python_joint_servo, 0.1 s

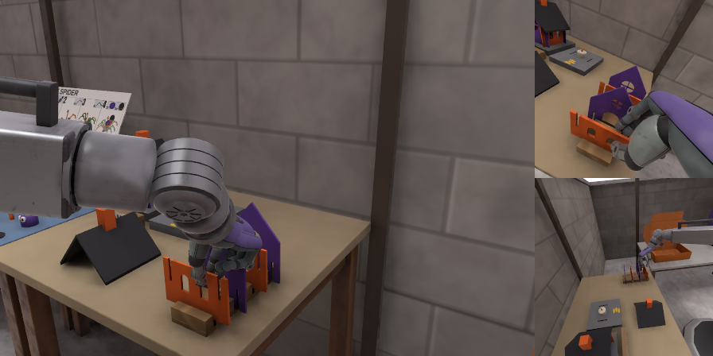R joints 74 81 198 41 -72 -53, 367 -618 876, 14 30 -95, 91 -42 0, 15, tips 15 32 122, 23 63 123, 7 62 123, -8 31 78, -18 32 71. Torso joints 673. Base. Camera -149 -780 1192, 94 14 -31, 14 -99 -1
arm.servo_j([1.294, 1.406, 0.198, 0.720, -1.248, -0.932])
arm.gripper.move(0.015)
arm.move_thumb(0.015, 0.032, 0.122)
arm.move_index(0.023, 0.063, 0.123)
arm.move_middle(0.007, 0.062, 0.123)
arm.move_ring(-0.008, 0.031, 0.078)
arm.move_little(-0.018, 0.032, 0.071)
torso.move(0.673)
base.move(0.000, 0.000, 0.000)

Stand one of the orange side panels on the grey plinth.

arm.servo_j([1.293, 1.395, 0.198, 0.722, -1.239, -0.940])
arm.move_ring(-0.009, 0.031, 0.078)
